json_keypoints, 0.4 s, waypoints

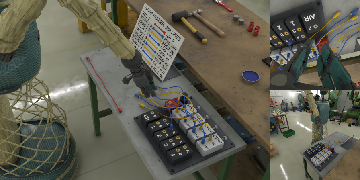R 692 -366 959, 38 8 -92, 24 95 18, 23. Base. Camera 432 -1489 2052, 12 72 -69, 99 -16 0
{"arm": {"points": [646.5, -376.0, 1069.0, 687.3, -386.7, 954.6, 697.7, -345.9, 962.5]}, "base": [0.0, 0.0, 0.000]}

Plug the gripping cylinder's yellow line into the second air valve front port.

{"arm": {"points": [674.2, -313.7, 1041.9, 685.5, -330.4, 921.7, 705.2, -292.6, 926.0]}, "base": [0.0, 0.0, 0.001]}
